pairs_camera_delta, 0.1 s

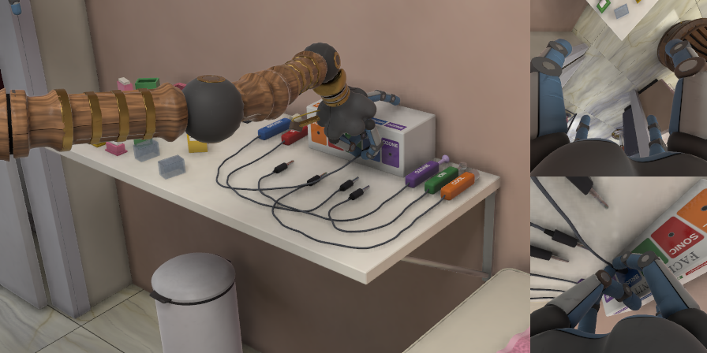R 221 -59 1968, 40 60 70, 57 -76 33, 85, tips 0 35 122, 10 -12 171, 0 139 161, -10 -11 171. L -667 -427 2158, 7 89 45, 72 26 -64, 195, tips 0 110 179, 110 0 179, 0 -110 179, -110 0 179. Base. Camera 1783, -7 -89 -45

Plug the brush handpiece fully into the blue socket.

R: position x=+4 y=+0 z=+3 rotation rx=+0.6 ry=+0.2 rz=-0.6 grip=+1 index index_x=-12 index_y=+12 index_z=-7 middle middle_x=+0 middle_y=+1 middle_z=-1 ring ring_x=+11 ring_y=+12 ring_z=-6 | L: position x=+1 y=+0 z=+1 rotation rx=+0.0 ry=+0.0 rz=+0.1 | base forward=+0 left=+0 turn_left=+0.0
